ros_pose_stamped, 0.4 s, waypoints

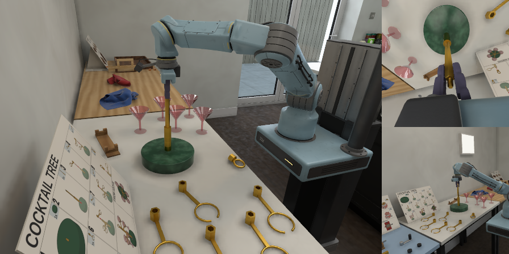R 610 -37 259, 1 1 -100, 16 99 1, 14. Camera 797 760 524, -30 -85 -43, -95 31 3
pose: {position: {x: 0.6101, y: -0.0366, z: 0.2589}, orientation: {x: 0.080, y: 0.997, z: 0.004, w: 0.003}}
gripper: {position: 0.0138}

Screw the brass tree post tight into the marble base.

pose: {position: {x: 0.6063, y: -0.0355, z: 0.2589}, orientation: {x: 0.477, y: 0.879, z: 0.008, w: 0.001}}
gripper: {position: 0.0000}
